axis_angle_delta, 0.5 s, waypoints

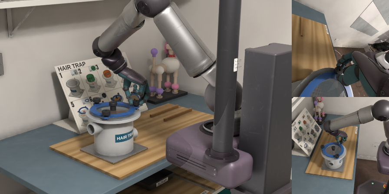R 457 6 195, 0 -1 -100, -58 -81 0, 19, tips 11 30 124, 25 63 125, 5 64 125, -10 43 56, -22 42 51. Base. Camera -713 1014 685, 71 -64 -29, -67 -74 0

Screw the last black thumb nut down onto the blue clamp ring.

position: -0.2 0.1 0.0; rotation: 0.01 0.03 -1.00 18.2; gripper: 0.3; thumb: 1.4 3.3 -1.4; index: -0.4 -1.7 -0.6; middle: 0.0 -1.5 -0.7; ring: 0.0 0.0 0.0; little: 0.0 0.0 0.0
base: 0.0 0.0 0.0
